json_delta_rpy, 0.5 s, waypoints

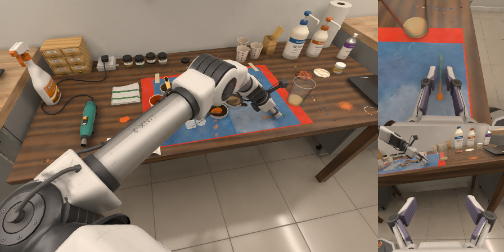R 597 -343 826, 65 73 -21, 73 -68 -12, 96. L 812 66 789, 49 -51 -71, -72 -69 1, 20. Camera 121 41 1387, 54 37 -76, 56 -83 0

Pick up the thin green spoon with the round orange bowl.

{"right": {"position": {"x": 0.3, "y": 0.1, "z": -0.3}, "rotation": {"roll": -0.1, "pitch": 0.0, "yaw": 0.0}}, "left": {"position": {"x": -1.9, "y": 0.7, "z": 1.1}}}
